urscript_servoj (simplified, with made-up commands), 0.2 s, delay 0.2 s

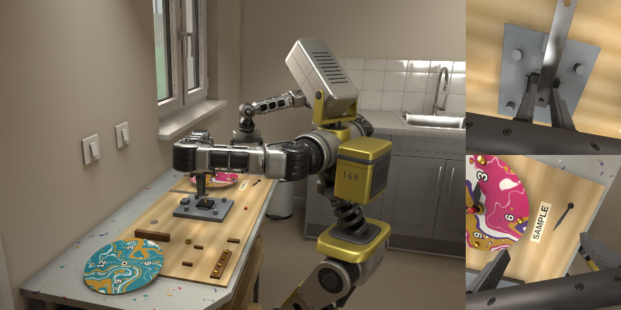R joints 112 28 -116 85 -69 77 -96, 500 -139 138, -1 0 -100, -56 -83 0, 110. L joints 92 40 -95 96 -89 85 82, 469 170 85, 0 0 -100, 43 -90 0, 22. Torso joints 378. Base. Camera -477 1103 651, 62 -73 -30, -76 -65 1
right: servoj([1.9462, 0.4821, -2.0231, 1.4775, -1.2006, 1.3484, -1.6734])
right: rq_move(0)
left: servoj([1.5986, 0.6920, -1.6666, 1.6716, -1.5567, 1.4912, 1.4259])
left: rq_move(205)
set_torso([0.378])
set_base([0.000, 0.000, 0.0000])

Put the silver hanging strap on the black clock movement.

left: servoj([1.5710, 0.6872, -1.6785, 1.6667, -1.5820, 1.4620, 1.4267])
left: rq_move(210)
set_base([0.000, 0.000, -0.0001])
